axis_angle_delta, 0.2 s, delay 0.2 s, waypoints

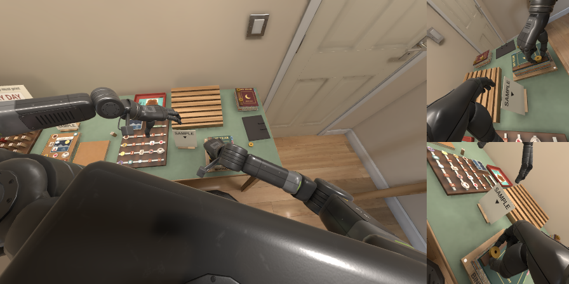R 280 99 78, 1 -1 -100, 66 75 0, 12, tips 15 27 124, 15 66 125, 7 44 65, -10 41 58, -22 40 53. L 307 313 165, 0 -1 -100, -72 69 -1, 96, tips 15 23 116, 22 -117 117, 4 -117 119, -13 -118 115, -28 -113 96. Base. Head 17 62. Camera 51 22 668, 45 14 -88, 29 -96 0

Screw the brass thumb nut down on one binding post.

right position: 0.0 -0.1 -0.1; rotation: 0.00 0.01 1.00 49.4; gripper: 2.1; thumb: 0.0 -0.5 0.0; index: 0.0 0.8 0.0; middle: -0.1 0.0 0.7; ring: 0.0 0.0 0.3; little: 0.0 0.0 0.3
left position: 0.0 0.0 0.0; thumb: 0.0 0.0 0.0; index: 0.0 0.0 0.0; middle: 0.0 -0.1 -0.1; ring: 0.0 0.1 0.1; little: 0.0 -0.1 -0.1
base: 0.0 0.0 0.0
